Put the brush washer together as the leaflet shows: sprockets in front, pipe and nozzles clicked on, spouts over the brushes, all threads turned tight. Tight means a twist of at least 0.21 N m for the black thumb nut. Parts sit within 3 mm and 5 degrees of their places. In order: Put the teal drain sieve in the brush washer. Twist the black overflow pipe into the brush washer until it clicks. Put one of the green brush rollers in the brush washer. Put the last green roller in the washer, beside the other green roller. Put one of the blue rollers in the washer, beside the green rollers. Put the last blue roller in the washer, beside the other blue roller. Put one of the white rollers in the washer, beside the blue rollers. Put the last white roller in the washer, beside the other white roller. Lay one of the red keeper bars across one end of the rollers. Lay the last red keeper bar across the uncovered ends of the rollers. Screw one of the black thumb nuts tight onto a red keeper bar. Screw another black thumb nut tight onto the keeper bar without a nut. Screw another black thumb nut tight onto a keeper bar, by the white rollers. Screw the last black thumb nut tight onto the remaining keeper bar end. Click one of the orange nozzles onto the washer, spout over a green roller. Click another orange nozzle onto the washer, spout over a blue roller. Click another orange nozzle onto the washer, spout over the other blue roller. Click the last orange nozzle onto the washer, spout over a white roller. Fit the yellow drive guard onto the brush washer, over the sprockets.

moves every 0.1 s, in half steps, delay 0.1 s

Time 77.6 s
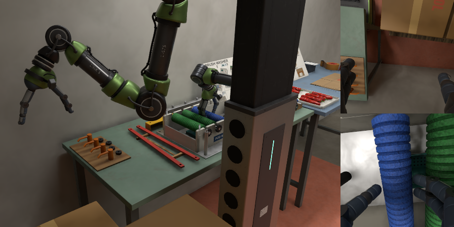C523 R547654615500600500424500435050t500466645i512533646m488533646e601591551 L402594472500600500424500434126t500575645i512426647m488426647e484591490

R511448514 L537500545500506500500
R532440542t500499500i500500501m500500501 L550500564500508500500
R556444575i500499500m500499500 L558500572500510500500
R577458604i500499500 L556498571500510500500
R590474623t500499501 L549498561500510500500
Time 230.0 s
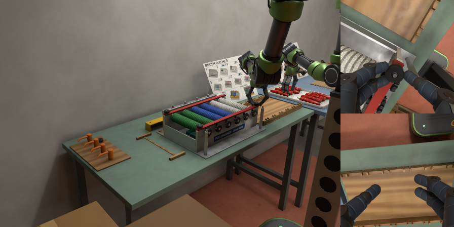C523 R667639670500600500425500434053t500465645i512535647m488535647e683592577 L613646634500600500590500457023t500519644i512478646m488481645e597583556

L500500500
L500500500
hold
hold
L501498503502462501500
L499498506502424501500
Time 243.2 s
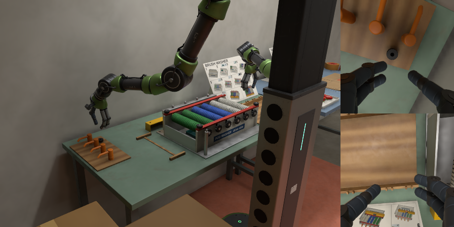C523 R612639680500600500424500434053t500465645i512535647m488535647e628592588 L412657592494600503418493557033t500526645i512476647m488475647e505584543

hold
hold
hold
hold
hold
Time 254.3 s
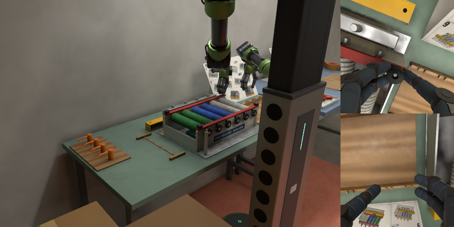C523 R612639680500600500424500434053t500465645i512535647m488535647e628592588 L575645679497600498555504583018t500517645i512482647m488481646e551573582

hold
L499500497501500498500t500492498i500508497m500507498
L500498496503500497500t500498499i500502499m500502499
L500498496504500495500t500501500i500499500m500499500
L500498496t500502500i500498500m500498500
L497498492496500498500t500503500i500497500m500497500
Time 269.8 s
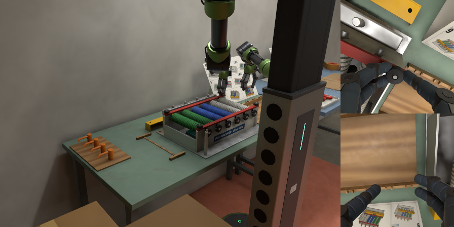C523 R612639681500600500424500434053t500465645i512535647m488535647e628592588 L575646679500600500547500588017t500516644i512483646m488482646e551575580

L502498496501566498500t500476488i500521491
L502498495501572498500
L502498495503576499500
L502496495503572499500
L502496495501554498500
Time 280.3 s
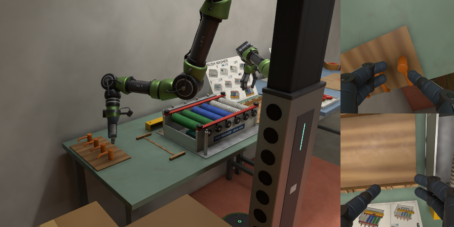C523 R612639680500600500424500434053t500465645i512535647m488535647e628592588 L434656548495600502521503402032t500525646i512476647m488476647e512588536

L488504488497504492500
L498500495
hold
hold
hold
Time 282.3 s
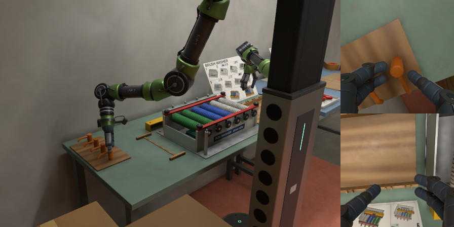C523 R612639680500600500424500434053t500465645i512535647m488535647e628592588 L433666547500600500519500402032t500525646i512476647m488476647e508586537

L503526499
hold
hold
hold
Lt500495500i500504500m500505500
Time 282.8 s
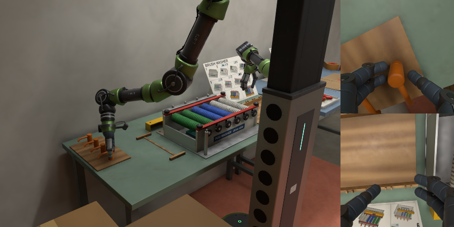C523 R612639680500600500424500434053t500465645i512535647m488535647e628592588 L433671546500600500519500402032t500525646i512476647m488476647e507586537

Lt500488500i500512500m500513500
Lt500492497i500506498m500506498
Lt500497500i500502500m500503500
Lt500496499i500503499m500504499
Lt500485495i500512497m500513496
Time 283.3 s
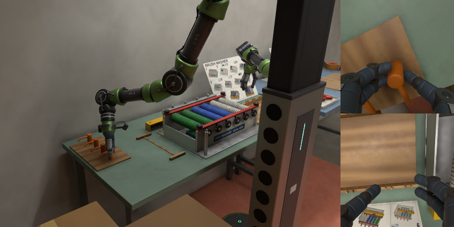C523 R612639680500600500424500434053t500465645i512535647m488535647e628592588 L433671546499600500519500402018t500518645i512482646m488482647e507586537

Lt500474487i500521492m500522491
Lt500470483i500524489m500525488
Lt500472484
Lt500473485m500525488
hold
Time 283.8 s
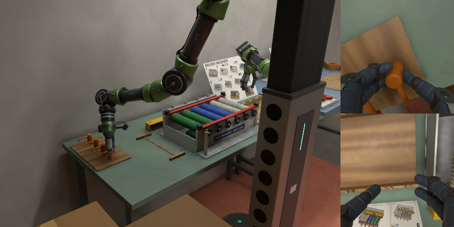C523 R612639680500600500424500434053t500465645i512535647m488535647e628592588 L433671546499600500519500402012t500514644i512485646m488484646e507586537

Lt500474486
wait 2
L505476502501496503500
L511454509502492505500
L530432531505482518500
L552422556513470530500
L576420580523458541500
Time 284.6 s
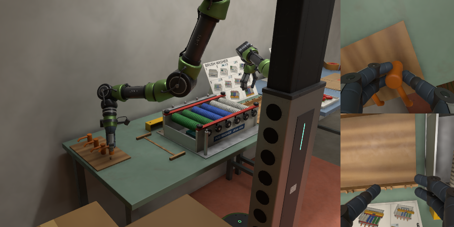C523 R612639680500600500424500434053t500465645i512535647m488535647e628592588 L436662551491600502526505404012t500514644i512485646m488484646e515589536

L590422594533450545500
L597428602543444541500
L600436605553442534500
L601440608559442520500
L604444612563442506500
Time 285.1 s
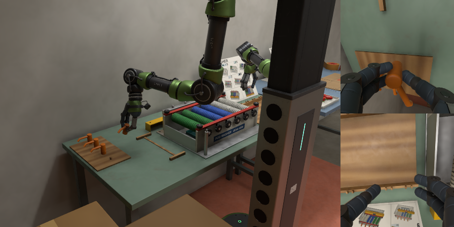C523 R612639680500600500424500434053t500465645i512535647m488535647e628592588 L453648571461590520553540425012t500514644i512485646m488484646e538593527

L604446616562442488500
L605448619558440473500
L605450623553442460500
L606452626546442450500
L607456628532442442500
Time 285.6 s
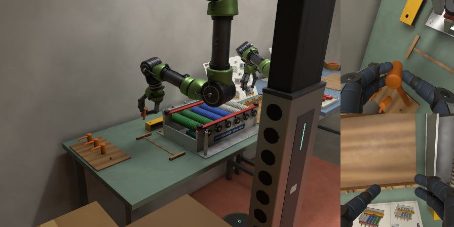C523 R612639680500600500424500434053t500465645i512535647m488535647e628592588 L473638596462585537582549472012t500514644i512485646m488484646e544593523

L605458628517444437500
L603464624499446438500t500475487i500524489m500526488
L597470617483450440500
L585480605471456448500
L573486591462464457500
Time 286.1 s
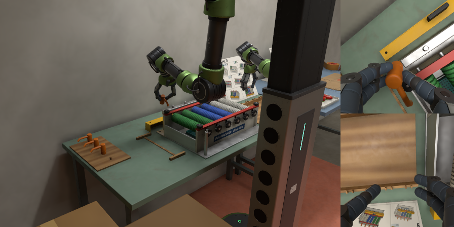C523 R612639680500600500424500434053t500465645i512535647m488535647e628592588 L493632620485595526599514507012t500514644i512485646m488484646e534592535

L556494571462474468500
L543500552464482478500
L527510532472488483500
L515514515481494489500
L507514505
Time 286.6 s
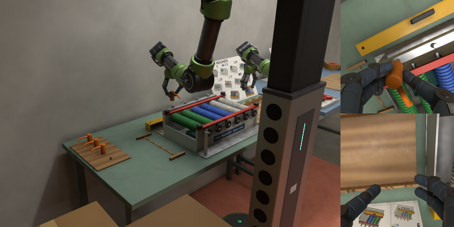C523 R612639681500600500424500434053t500465645i512535647m488535647e628592588 L502633630499600502598500519012t500514644i512485646m488484646e527588551

hold
hold
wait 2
Li500524488
hold
L499498497
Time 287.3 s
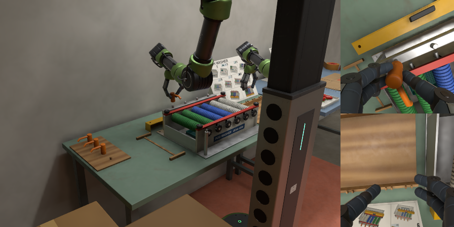C523 R612639680500600500424500434053t500465645i512535647m488535647e628592588 L502634630500600500598500519012t500514644i512485646m488484646e526588552

hold
hold
L502508496498500505500
L503516497496500509500
L504524495493500512500
L503526497493500512500
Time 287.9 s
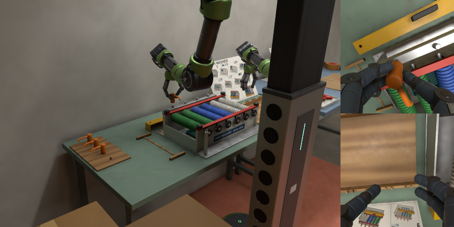C523 R612639680500600500424500434053t500465645i512535647m488535647e628592588 L502636630497600498598504519012t500514644i512485646m488484646e527588552

L503530497
L503532499497500507500
L501534498
L502532496
L499526497
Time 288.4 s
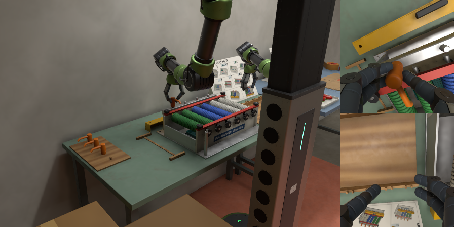C523 R612639680500600500424500434053t500465645i512535647m488535647e628592588 L502641630492600495598509519012t500514644i512485646m488484646e528588552

L499520497t500476488i500525488
hold
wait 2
L499504497
L499496497
L499494497
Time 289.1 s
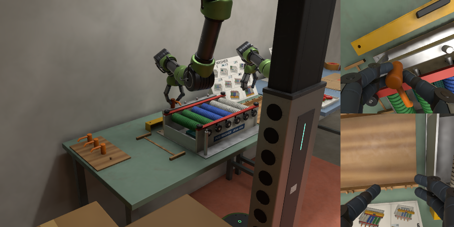C523 R612639680500600500424500434053t500465645i512535647m488535647e628592588 L502642630492600495598509519012t500514644i512485646m488484646e528588552

L499492497
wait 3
L499496497t500487495i500513495m500513495
L499498497t500499500i500501500m500501500
Lt500501500i500499500m500499500
Lt500502500i500497500m500497500
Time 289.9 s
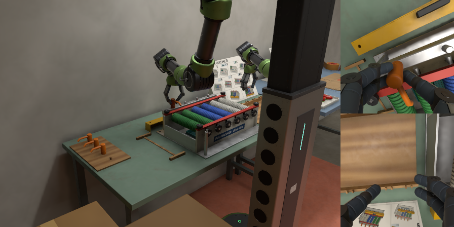C523 R612639680500600500424500434053t500465645i512535647m488535647e628592588 L502642630492600495598509519015t500516645i512484646m488484647e528588552

Lt500503499i500497499m500496499
Lt500506500i500494500m500493500
Lt500507500i500494500m500494500
L501496498t500505501
L501476498
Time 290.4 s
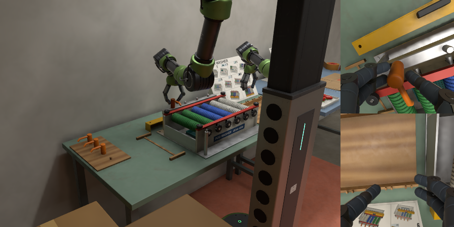C523 R612639680500600500424500434053t500465645i512535647m488535647e628592588 L502642630492600495598509519029t500523645i512478646m488477647e528588552

L502456496502500501500
L499442493515502506500
L493440486531508514500
L482432472547514523500
L466426454555522533500
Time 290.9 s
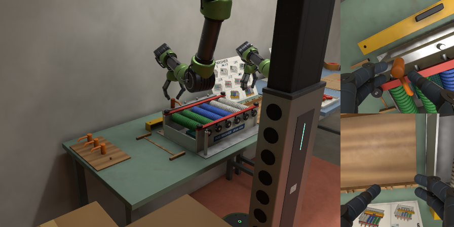C523 R612639681500600500424500434053t500465645i512535647m488535647e628592588 L501633629488599505598511518032t500525645i512477646m488476647e530590545

L440432432555528544500
L416446413546534555500
L395474397527538562500
L383500389507538564500
L380526386485538563500
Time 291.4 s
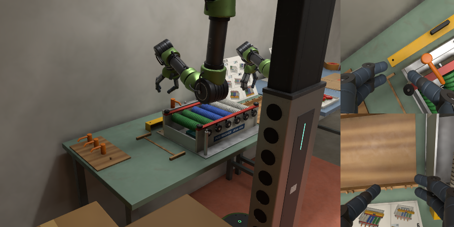C523 R612639680500600500424500434053t500465645i512535647m488535647e628592588 L486622615463584540592539504032t500525645i512477646m488476647e541593525

L379542388468538558500
L379554388455538552500
L380562390446536544500
L382568391437536533500
L381572393431538522500
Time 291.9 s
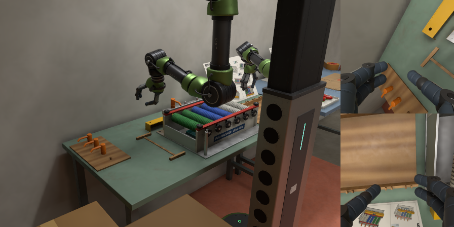C523 R612639680500600500424500434053t500465645i512535647m488535647e628592588 L461631593444575535569566469032t500525645i512477646m488476647e543593523

L380574395429538508500
L381576397430540495500
L388574402435538480500
L395568410440536467500
L408558420450532460500
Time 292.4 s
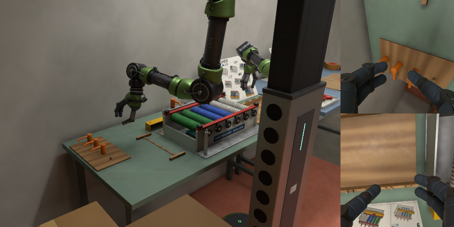C523 R612639680500600500424500434053t500465645i512535647m488535647e628592588 L438646573450586513553542427032t500525645i512477646m488476647e527592534

L421548432460526456500
L437536446468520458500
L451526458476516461500
L464516469484512467500
L474508475490508474500
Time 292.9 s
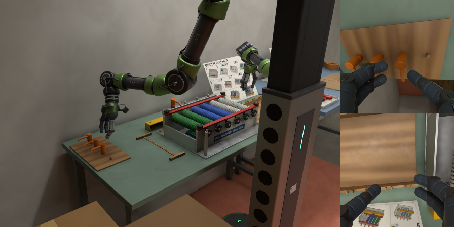C523 R612639680500600500424500434053t500465645i512535647m488535647e628592588 L424656561478597497546508412032t500525645i512477646m488476647e504584542

L485502485494504484500
hold
hold
hold
hold
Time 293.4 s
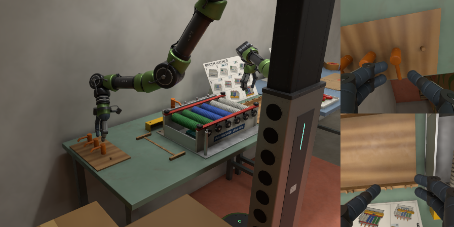C523 R612639680500600500424500434053t500465645i512535647m488535647e628592588 L422656558487599494544500410032t500525645i512477646m488476647e499581544

hold
hold
hold
L504498500
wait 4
L502514501
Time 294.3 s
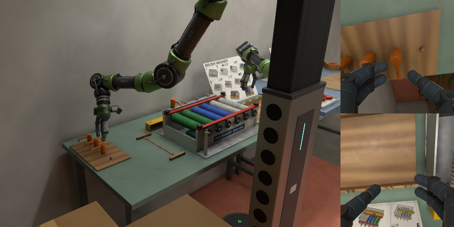C523 R612639680500600500424500434053t500465645i512535647m488535647e628592588 L422656558487599494544500410032t500525645i512477646m488476647e499581544

L502530501
L503546503501500498500
L503554503
L501554503
L502548501
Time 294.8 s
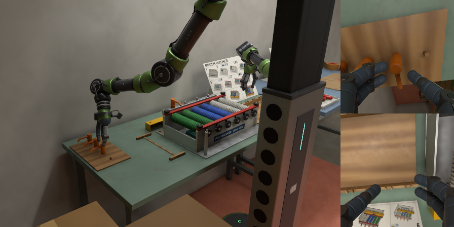C523 R612639680500600500424500434053t500465645i512535647m488535647e628592588 L422665559488599494544500410032t500525645i512477646m488476647e495579546

L502536501
L503526499
L503514499
hold
hold
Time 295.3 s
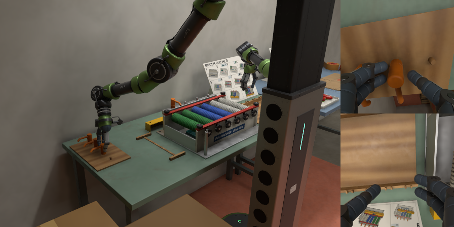C523 R612639680500600500424500434053t500465645i512535647m488535647e628592588 L422671559488599494544500410032t500525645i512477646m488476647e492576547

Lt500496500i500503500m500505500
Lt500488500i500511500m500512500
Lm500512500
Lt500496499i500502500m500503499
Lt500488494i500508496m500510495
Lt500477487i500517492m500518491
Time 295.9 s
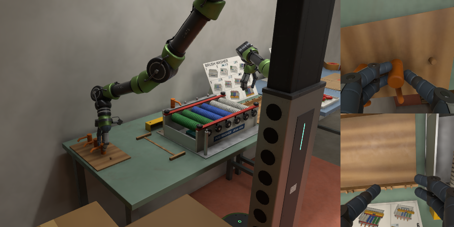C523 R612639680500600500424500434053t500465645i512535647m488535647e628592588 L422671559488599494544500410017t500517646i512483647m488483647e492576547

Lt500473485i500521491m500523490
Li500521491m500523490
Li500522490m500524489
hold
hold
L507482503499500502500
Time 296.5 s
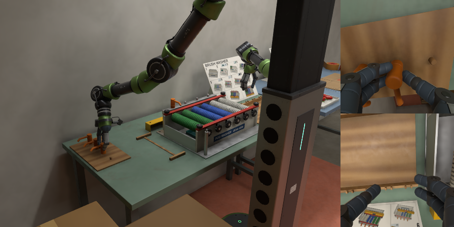C523 R612639680500600500424500434053t500465645i512535647m488535647e628592588 L422671559488599494544500410013t500514643i512484645m488484646e492576547

L515464511502496505500
L539450530509488519500
L567446551517478531500
L596442571530468542500
L613434585541460546500
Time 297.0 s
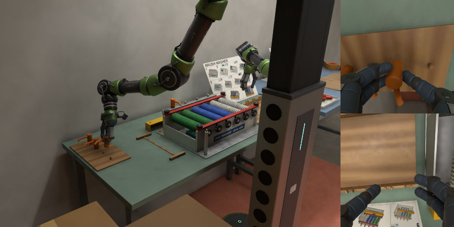C523 R612639680500600500424500434053t500465645i512535647m488535647e628592588 L430662566474597499552513415013t500514643i512484645m488484646e510586542

L623430594552454541500
L625426597558452532500
L626426600563452517500
L626428602565452502500
L626430602561454485500
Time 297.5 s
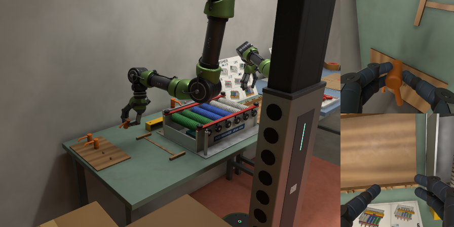C523 R612639680500600500424500434053t500465645i512535647m488535647e628592588 L453648586451585521568552448013t500514643i512484645m488484646e536593530

L625430603558454473500
L624432605550454461500
L623434607545454452500
L625436608531454444500
L625440608519454438500
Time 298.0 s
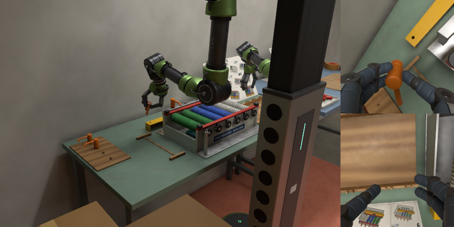C523 R612639680500600500424500434053t500465645i512535647m488535647e628592588 L478635608462586535590543491013t500514643i512484645m488484646e540593527

L626444610502452435500
L623450611485452434500
L620460610471452441500t500476488i500522490
L613470605459456449500
L607486595455460458500
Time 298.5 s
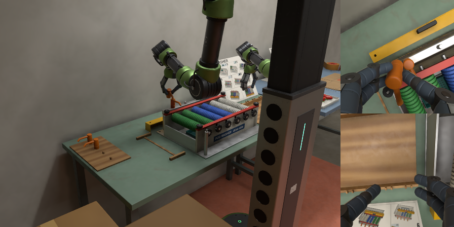C523 R612639680500600500424500434053t500465645i512535647m488535647e628592588 L502626630490598518597506522013t500514643i512484645m488484646e531591543

L599498588455464467500
L584516572461468479500
L566530558467474485500
L543540536475482491500
L526540520485488495500
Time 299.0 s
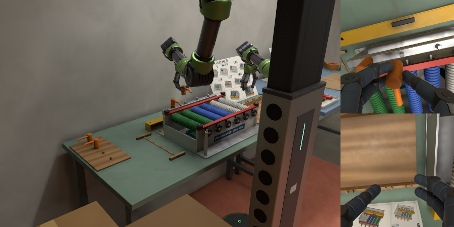C523 R612639681500600500424500434053t500465645i512535647m488535647e628592588 L518630644505599490591500541013t500514643i512484645m488484646e528585561

L512528507
L505516502
hold
hold
hold
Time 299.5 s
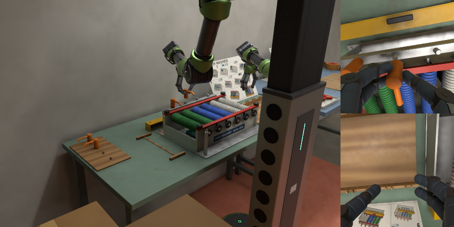C523 R612639680500600500424500434053t500465645i512535647m488535647e628592588 L519634645506599487590500544013t500514643i512484645m488484646e528584563

hold
hold
L500498496
L498498495
Lt500477489i500523489m500525488
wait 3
